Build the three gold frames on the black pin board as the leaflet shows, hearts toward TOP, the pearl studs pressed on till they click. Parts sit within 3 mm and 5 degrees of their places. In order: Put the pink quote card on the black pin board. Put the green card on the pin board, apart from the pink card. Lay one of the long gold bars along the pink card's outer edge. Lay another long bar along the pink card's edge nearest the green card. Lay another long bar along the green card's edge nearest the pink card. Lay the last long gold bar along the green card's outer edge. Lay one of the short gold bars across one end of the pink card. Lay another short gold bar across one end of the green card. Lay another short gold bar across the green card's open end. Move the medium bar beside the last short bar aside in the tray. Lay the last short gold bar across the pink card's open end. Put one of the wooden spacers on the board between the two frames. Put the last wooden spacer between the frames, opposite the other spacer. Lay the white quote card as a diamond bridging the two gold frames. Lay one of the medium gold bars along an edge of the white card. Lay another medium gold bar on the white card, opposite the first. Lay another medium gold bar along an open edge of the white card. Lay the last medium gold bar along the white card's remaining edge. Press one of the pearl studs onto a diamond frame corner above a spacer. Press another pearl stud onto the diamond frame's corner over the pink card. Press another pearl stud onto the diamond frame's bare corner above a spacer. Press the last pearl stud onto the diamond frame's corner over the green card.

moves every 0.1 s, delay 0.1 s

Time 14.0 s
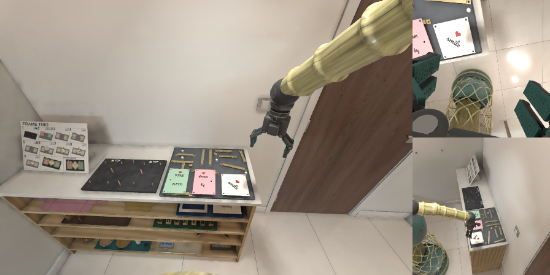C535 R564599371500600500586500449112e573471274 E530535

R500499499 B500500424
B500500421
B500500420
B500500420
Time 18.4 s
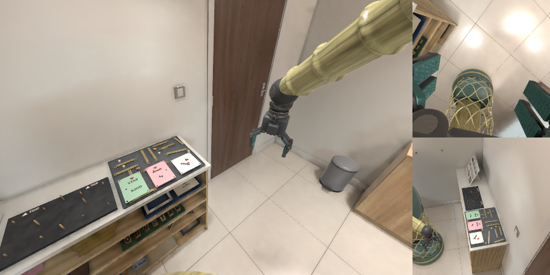C535 R563599371500600500586500449112e572471274 E530535

R499500500 B500500571
B500500575
R499500500 B500500577
B500500579
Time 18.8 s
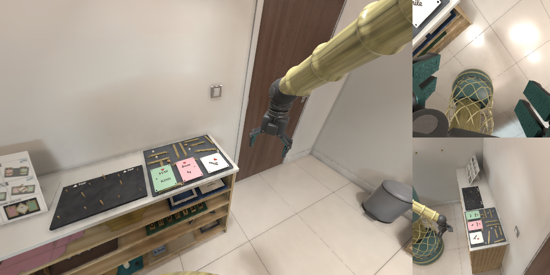C535 R563599371500600500586500449112e572471274 E530535

B500500582
B500500582
B500500583
B500500583
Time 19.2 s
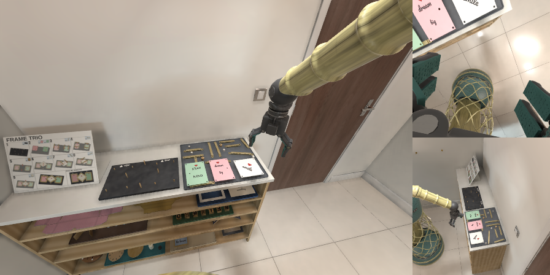C535 R563599372500600500586500449112e570471277 E530535

B500500582
B500500581
B500500577
B500500575
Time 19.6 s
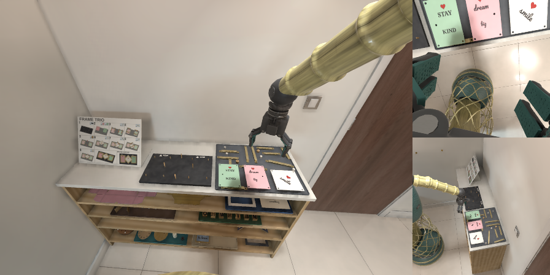C535 R563599371500600500586500449112e572471274 E530535

B500500572
B500500567
B500500562
B500500557
